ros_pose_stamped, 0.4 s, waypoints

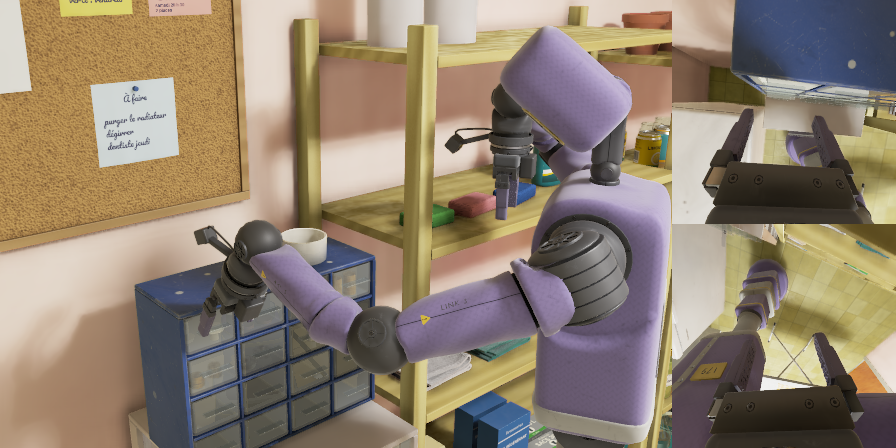R 184 -196 422, 0 0 -100, 0 -100 0, 68. L 529 131 292, 48 -24 -84, -45 -89 0, 68. Camera -44 994 779, 39 -87 -31, -91 -41 -1
right_pose: {position: {x: 0.1843, y: -0.1964, z: 0.4223}, orientation: {x: 1.000, y: 0.001, z: -0.001, w: 0.000}}
right_gripper: {position: 0.0680}
left_pose: {position: {x: 0.5291, y: 0.1307, z: 0.2925}, orientation: {x: 0.933, y: -0.224, z: 0.274, w: 0.064}}
left_gripper: {position: 0.0680}

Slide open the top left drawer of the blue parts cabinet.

right_pose: {position: {x: 0.1841, y: -0.1966, z: 0.4214}, orientation: {x: 1.000, y: 0.000, z: 0.000, w: 0.001}}
left_pose: {position: {x: 0.5604, y: 0.1184, z: 0.2646}, orientation: {x: 0.933, y: -0.225, z: 0.275, w: 0.063}}
